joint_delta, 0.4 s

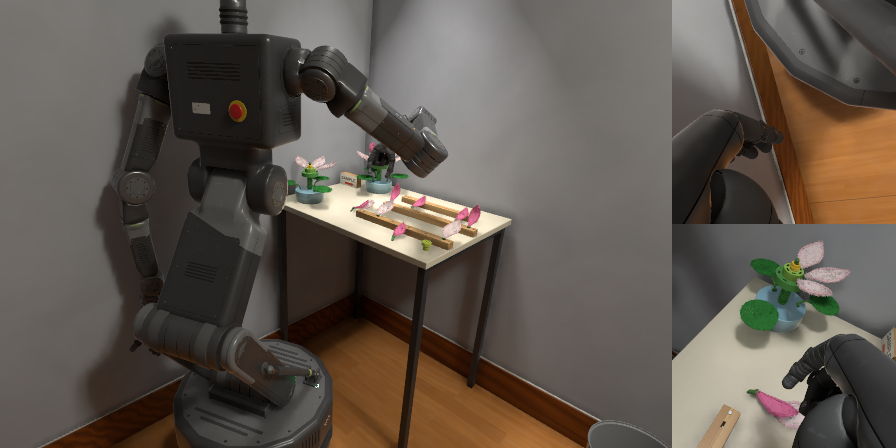R joints 34 45 -26 86 91 -90 -43, 419 -260 916, -29 12 -95, 36 93 0, 39, tips 15 9 124, 15 83 125, 6 43 74, -10 40 66, -21 39 60. L joints -24 13 -29 32 -13 -13 43, -154 288 416, -67 10 -74, -74 -3 67, 96, tips 15 12 123, 21 -106 124, 4 -106 125, -13 -107 122, -28 -104 102. Torso joints 353. Base. Camera -910 -615 1256, 87 33 -36, 37 -93 3

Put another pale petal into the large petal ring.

R452516516396524501407499t500500500i500500500m500500500r500500500l500500500 L500500499500501500500500 B500500500
